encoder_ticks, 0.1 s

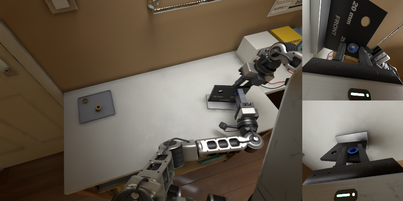R joints 104 11 -124 48 -41 72 16, 586 -78 101, -5 30 -95, 14 -94 -30, 32. L joints 43 -8 -73 76 -51 -82 4, 553 -81 95, 99 15 0, -3 18 98, 40. Torso joints 296. Base. Camera 84 174 690, 52 15 -84, 22 -98 -4
3231,2175,642,2591,1579,2871,2232,32,2535,1955,1218,2909,1473,1117,2096,40,296,0,0,2048

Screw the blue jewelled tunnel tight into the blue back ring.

3232,2177,642,2598,1579,2869,2234,0,2519,1950,1236,2907,1450,1130,2206,40,296,0,0,2048
